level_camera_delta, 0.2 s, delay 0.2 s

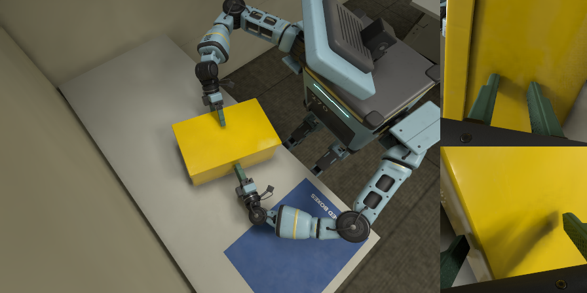R 6 877 584, 23 78 -58, 29 -62 -73, 109. L 86 939 382, -37 0 93, 0 100 0, 33. Base. Camera 1022, 1 89 46, 100 -1 0

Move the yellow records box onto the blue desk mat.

R505500489500500500500 L495500512500500500500 B500500500
